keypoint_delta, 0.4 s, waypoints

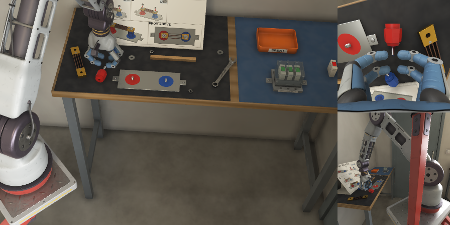R -195 1212 1180, 0 100 0, -98 0 22, 17, tips 18 -18 130, 18 15 129, -18 15 129, -18 -16 129. Base. Camera 2095, 2 78 62, 100 -3 0

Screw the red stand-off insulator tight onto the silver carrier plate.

R501515500504501498495501500t500500501i500503502m500502502r500498502 B500500500
